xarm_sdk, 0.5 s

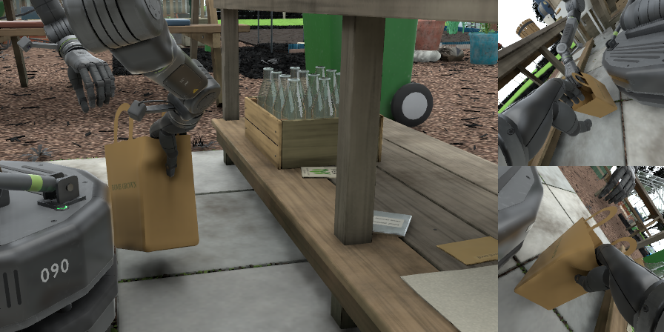R 370 -156 231, 15 7 -99, 40 91 12, 0, tips 15 42 123, 21 53 125, 4 53 124, -12 53 120, -24 51 106. L 428 117 329, -12 -32 -94, 32 89 -34, 44, tips 15 -17 124, 21 -76 125, 4 -76 125, -12 -77 122, -28 -78 109. Camera -448 -853 550, 81 51 -28, 53 -85 -1
right.set_servo_cartesian([369.9, -155.6, 230.6, 172.9, 6.5, 155.7])
right.set_gripper_position(0)
right.move_thumb(15.0, 42.4, 123.3)
right.move_index(21.3, 53.5, 124.6)
right.move_middle(4.0, 53.2, 124.2)
right.move_ring(-11.9, 52.9, 120.1)
right.move_little(-24.3, 50.9, 105.8)
left.set_servo_cartesian([427.6, 117.4, 329.3, -160.3, -0.1, 160.2])
left.set_gripper_position(389)
left.move_thumb(14.8, -17.1, 124.2)
left.move_index(21.0, -75.9, 125.4)
left.move_middle(4.1, -76.4, 125.3)
left.move_ring(-12.4, -77.0, 121.7)
left.move_little(-27.5, -78.5, 109.3)

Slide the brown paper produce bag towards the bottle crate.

right.set_servo_cartesian([362.2, -155.9, 198.7, 173.7, 5.0, 158.3])
right.move_thumb(16.1, 47.4, 121.4)
right.move_index(21.1, 49.7, 123.2)
right.move_middle(4.3, 51.7, 123.6)
right.move_ring(-11.8, 52.8, 120.1)
right.move_little(-24.3, 50.8, 105.7)
left.set_servo_cartesian([427.7, 117.3, 329.3, -160.4, -0.1, 160.2])
left.set_gripper_position(392)
left.move_thumb(14.9, -16.6, 124.4)
left.move_index(20.9, -75.7, 125.6)
left.move_middle(4.1, -76.3, 125.3)
left.move_ring(-12.4, -76.8, 121.6)
